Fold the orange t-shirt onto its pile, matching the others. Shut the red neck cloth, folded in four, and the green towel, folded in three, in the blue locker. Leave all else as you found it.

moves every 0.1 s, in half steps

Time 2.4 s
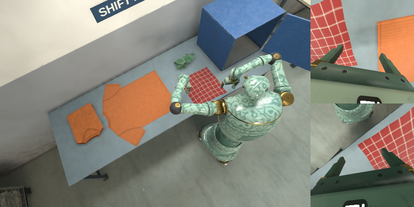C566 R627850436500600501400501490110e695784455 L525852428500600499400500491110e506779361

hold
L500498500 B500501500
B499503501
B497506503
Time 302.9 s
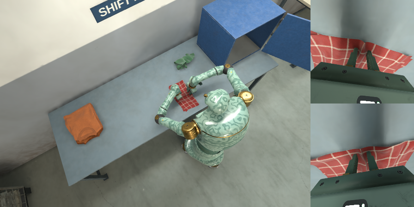C566 R542883439487599493549501413024e619815459 L515883427513599507452500588023e472843362

hold
R500508500500500500495 L498508499498500499496
hold
R501508498500500500494 L501508498500500500495
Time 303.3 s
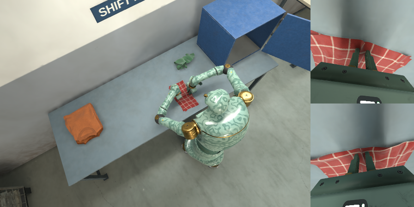C566 R542883439486599493549501413014e619815459 L515883428513599507452500588015e472843362

hold
R501508498499500497495 L501510498498500499495
hold
R501508498500500500497 L499508497498500499496
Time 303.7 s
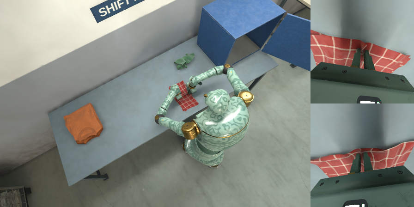C566 R542883439487599493549500413006e619815459 L515883427513599507452500588010e472843362

hold
L501508498500500500495
L501508498499500502495
hold
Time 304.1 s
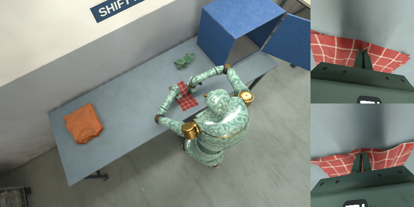C566 R542883439487599494549501413006e619815459 L515883427512599507452499588004e472843362

L498508499498500499500
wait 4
R503510499
hold
hold
R500508500 L499510497
hold
hold
L498508499
hold
hold
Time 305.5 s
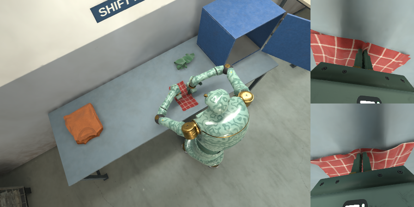C566 R542883439487599494549501413006e619815459 L515883427513599507452500588004e472843362

hold
hold
hold
hold
hold
R503510499 L499510497
hold
R501508498
L498508499
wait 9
L499510497
hold
L499508497
R503510499
hold
R501508498
hold
hold
hold
hold
hold
L498510499
hold
L499508497
hold
hold
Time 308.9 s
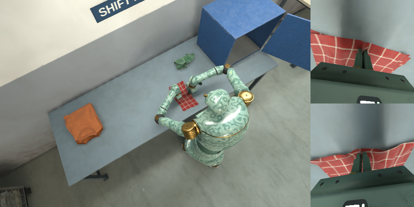C566 R542883439487599494549501413006e619815459 L515883427513599507452500588004e472843362

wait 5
R502496501498500499500 L498496499498498499500
R502482501 L499480497
R500462500498500499495 L501462498
R501448498 L501448498
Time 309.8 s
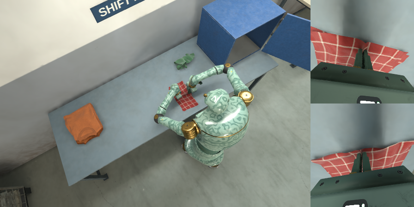C566 R542879440487599493549500413002e619813459 L515879427513599507451501587003e471840363

R502446501 L501446498
R501448503 L500448500
R501456503 L500456500
R500466500 L501464498
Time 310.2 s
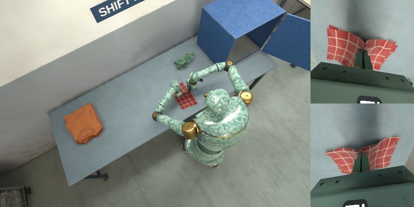C566 R542869440487599492549500413002e620806460 L515869427513599507451501587003e468833366

R501482498 L501480498
R501494498
hold
hold
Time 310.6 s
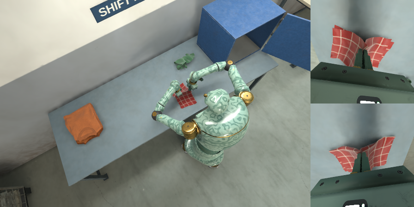C566 R542866440487599492549499413002e620804460 L515866427513599506451501587003e467831366

R500498500 L501498498
R501488498e502490496 L503488499e495472498
R501472498e501474492 L503472499502500501500e489434495
R501456498502500501500e503460488 L501454498e491412491
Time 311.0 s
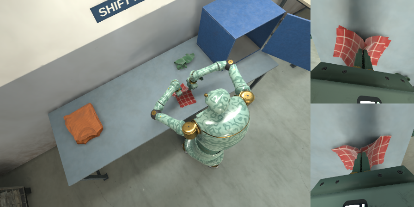C566 R542862440487599492549500413002e620801459 L515862427513599507451500587003e466824366

R501446498e504452486 L501444498e495410491
R501448498e504452486 L501446498e501418492
R501456498e502458486 L500454500e504430491
R500460500e502462486 L500458500e506436492
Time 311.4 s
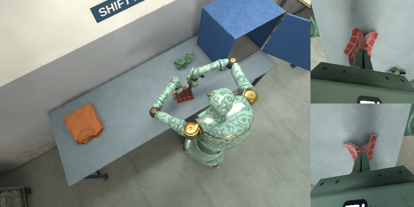C566 R543852440487599493549500413002e621791456 L515852427513599507451500587003e466806364

R500458500e502462486 L500458500e506436492
R500468500e501468487 L501468498e508444493
R500484500500500500500e500484491 Le504464495
R500498500498500499500 L500498500
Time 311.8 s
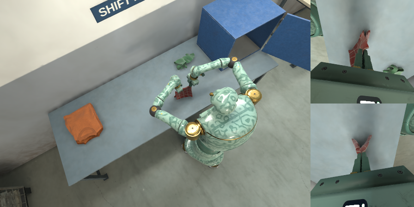C566 R543846440487599493549500413002e621785453 L515846427513599507451500587003e468795363

hold
hold
hold
hold
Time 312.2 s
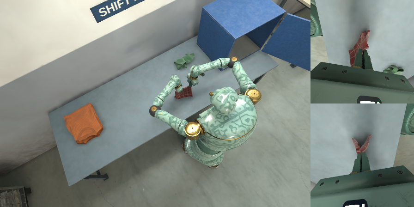C566 R542846440488599492549499413002e621786453 L515846427513599507451500587003e468795363

hold
hold
hold
R501490498504500502500 L503490499504500502500
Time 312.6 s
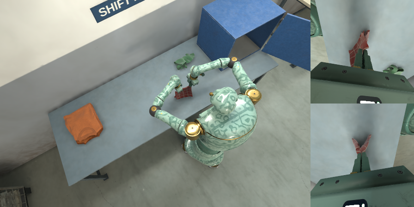C566 R542846440488599492549499413002e621785453 L515846427513599507451500587003e468795363

R500478500508500506500 L503478499507500503500
R498464504516500509500 L503462499515500507500
R500454504519500511500 L503452499519500511500
R499452506523500513500 L503452499523500513500
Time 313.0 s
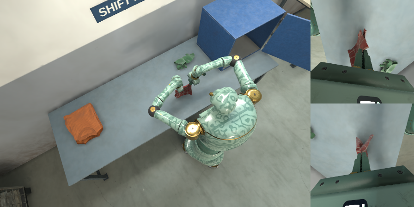C566 R542839441482598502548511413002e623781454 L516839427508598516452489587003e466791361

R499456506527500514500 L503458503525500513500
R499468508527500514500 L501470507525500513500
R500478511527502514500 L500478509525500513500
R501484512527502514500 L501482512527500514500
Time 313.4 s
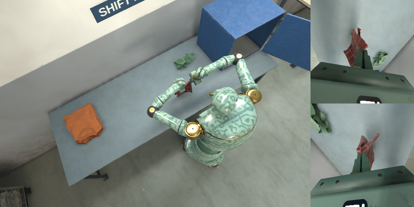C566 R542832443470593523545535418002e626776454 L516832429497593537454466582003e465788359

R501486512527500514500 L501486512526500516500
R502486514527500514500 L501488513526500516500
R502488516527500514500 L502488516527500514500
R503488517527500514500 L502488516527498514500
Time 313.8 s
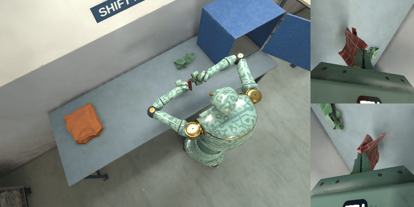C566 R542829446462584538541552425002e629776454 L516829432489585552458448575003e465790359

R502490516527500514500 L502490516526498516500
R502490516527500514500 L502492516526500516500
R502492516527500514500 L499492517527500514500
R500494515527500514500 L498494514527500514500
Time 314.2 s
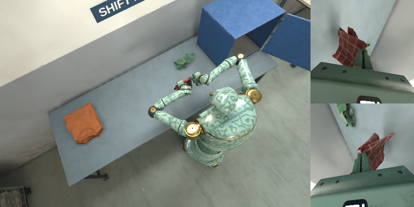C566 R542827450452569555534572439002e631778455 L516827436479569569465429561003e466793360

R500496515527500514500 L498496514527500514500
R500498515527500514500 L498498514527500514500
R500498515527500514500 L498498514526500516500
R498500514525500513500 L499500513524500515500
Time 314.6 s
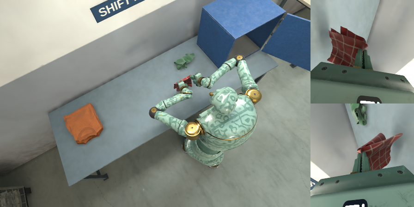C566 R542827453446552566526585454002e632783455 L516827439472552580474415546003e467798361

R499502513523500513500 L499502513523500513500
R499500508517500510500 L498500510517500510500
R500500504512500508500 L499500506512500508500
hold
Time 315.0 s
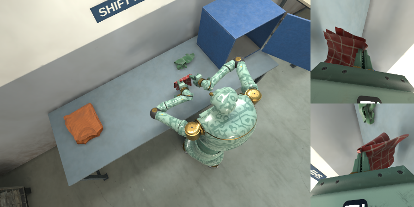C566 R541827455443541571520591464002e632788455 L515827441470542586480409537003e468802361

hold
R500500500
hold
hold
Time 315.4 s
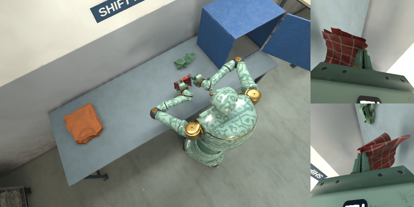C566 R541827455443540572520591465002e632788455 L515827441469541586480409536003e468802361

hold
hold
hold
hold
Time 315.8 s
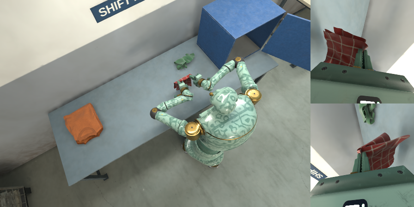C566 R541827455443540572520591464002e632788455 L515827441469541586480409536003e468802361

hold
hold
hold
hold
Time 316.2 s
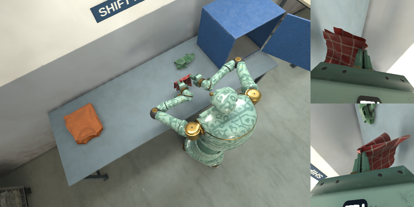C566 R541827455443540572520591464002e632788455 L515827441469541586480409536003e468802361

hold
Re505522498
R500498500e517566492
R500498500e523598484
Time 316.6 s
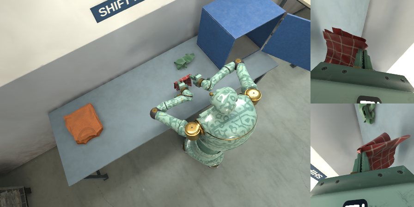C566 R541827455443541571520591464002e633794454 L515827441469541586480409536003e468802361

R502498501e522606475
R502496501504500502500e517604468
R500496500e512602459
Re504600451
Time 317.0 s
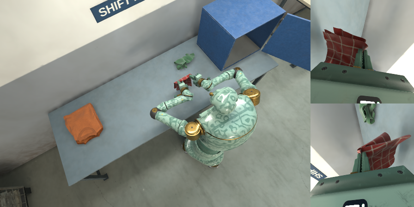C566 R541827455443541571521591464002e637816448 L515827441469541586480409536003e468802360

Re499596445
R500498500e493594438
R500496500503502503500e488588429
Re484582423
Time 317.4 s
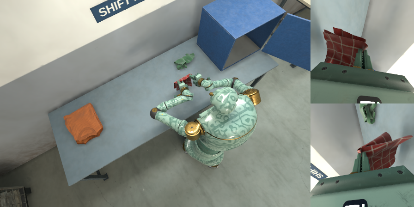C566 R541827455443541571520591464002e636835435 L515827441469541586480409536003e468802360

R502496501e476576417 L501500498
Re470568412
Re465560407
Re459552402
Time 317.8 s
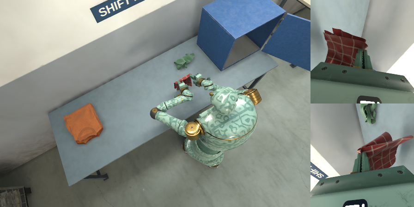C566 R541827455443541571520591464002e630850417 L515827441469541586480409536003e468802360

R503498499e454542398
Re451530399
R502498501502502501500e460518423
Re482508463
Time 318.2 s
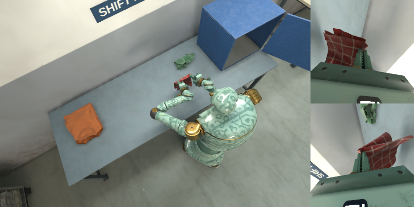C566 R541827455443541571520591464002e620857397 L515827441469541586480409536003e468802361

hold
hold
hold
hold
hold
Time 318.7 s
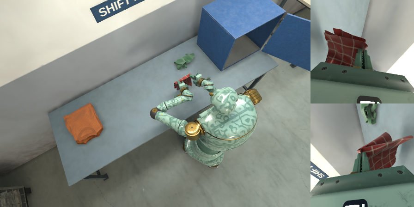C566 R541827455443540572519591464002e620857396 L516827441469541586480409536003e468802361

Le502514496
Le508550486
Le518584475
Le528596471
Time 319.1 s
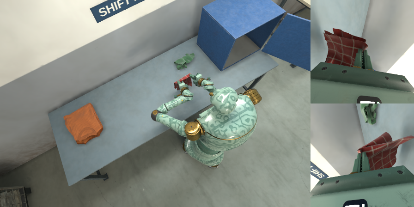C566 R541827455443540572520591464002e620857396 L516827441470541586480409537003e470811358

L500500500e537596471
L500500500502500501500e545592472
Le554588472
L501500498e564586474
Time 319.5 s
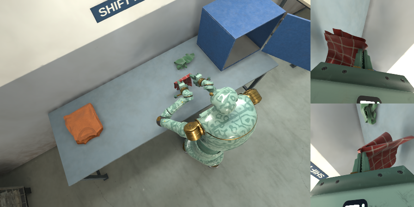C566 R541827455443540572520591464002e620857396 L515827441470541586480409537003e479831352

Le572580476
Le581576477
Le589568479
L501500498e597562480
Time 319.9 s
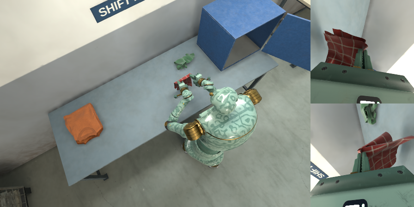C566 R541827455443540572520591464002e620857396 L515827441470541586480409536003e496847348

Le600552482
Le608542485
L501500498e586528489
Le542512495
